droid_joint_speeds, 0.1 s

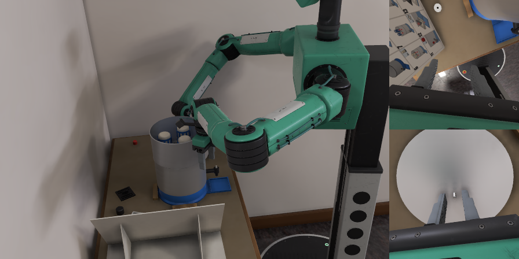R joints 78 30 -119 76 -92 54 77, 629 -224 62, -1 0 -100, 47 88 -1, 28. L joints 95 55 -104 125 -94 79 -132, 465 230 308, 0 -1 -100, -38 -93 0, 58. Torso joints 811. Base. Camera 307 1423 1150, 14 -85 -51, -99 -12 -6

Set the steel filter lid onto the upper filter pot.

[-0.03, -0.01, 0.00, -0.03, -0.01, -0.02, -0.01, 0.75, 0.00, 0.00, 0.00, 0.00, 0.00, 0.00, 0.00, 0.47, -0.001, 0.000, 0.000, 0.00]
